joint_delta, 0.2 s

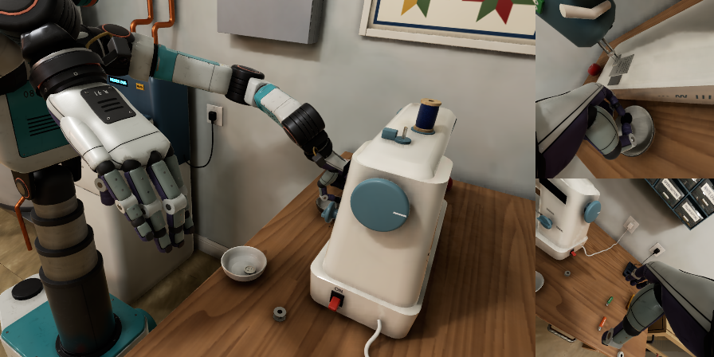R joints 85 46 -52 108 59 -98 48, 583 -194 255, 0 0 -100, 100 0 0, 93, tips 15 -10 122, 21 103 119, 4 105 123, -13 105 119, -28 101 98. L joints 76 48 -74 88 39 -85 85, 648 323 36, 0 0 -100, -71 -71 0, 1, tips 17 -32 105, 19 -62 104, 7 -33 70, -8 -29 64, -17 -30 57. Torso joints 307. Camera 849 -408 470, -42 78 -46, 86 51 6

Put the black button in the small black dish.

L497498500497498504501499t500495497i501508495m500500500r499500499l501500501
